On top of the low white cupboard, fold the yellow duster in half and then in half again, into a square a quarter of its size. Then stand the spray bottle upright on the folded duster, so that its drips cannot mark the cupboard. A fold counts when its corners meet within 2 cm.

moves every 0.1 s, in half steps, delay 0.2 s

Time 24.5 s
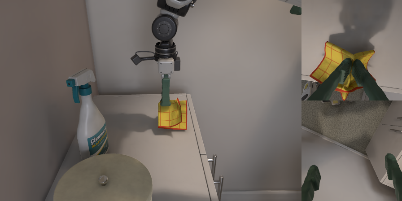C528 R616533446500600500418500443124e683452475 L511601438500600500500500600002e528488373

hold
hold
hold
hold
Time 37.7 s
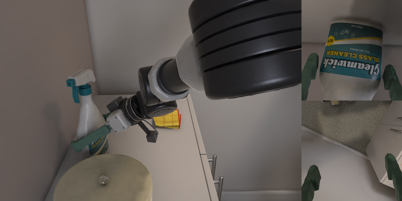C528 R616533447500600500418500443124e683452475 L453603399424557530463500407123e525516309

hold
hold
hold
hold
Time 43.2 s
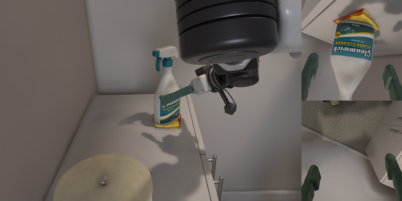C528 R616533446500600500418500443124e683452475 L522590432449557564422500438124e522511320

L517482479
hold
L500500498
hold
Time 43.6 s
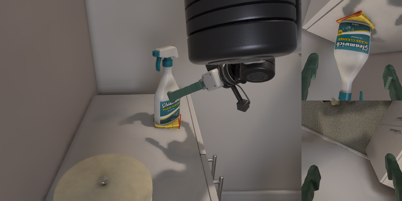C528 R616533446500600500418500443124e683452475 L526586427449557564422500438124e523509316

hold
hold
hold
hold
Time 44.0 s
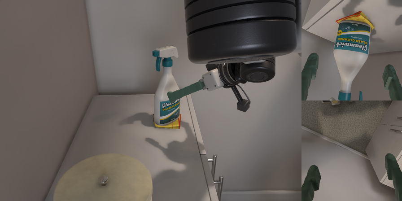C528 R616533446500600500418500443124e683452475 L526586427449558564422500438124e523509316

hold
hold
hold
hold
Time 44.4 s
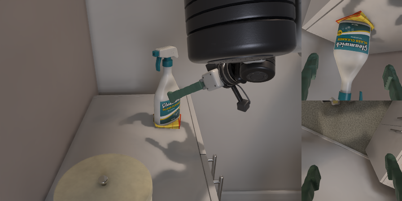C528 R616533446500600500418500443124e683452475 L526586427449558564422499438124e523509316

done
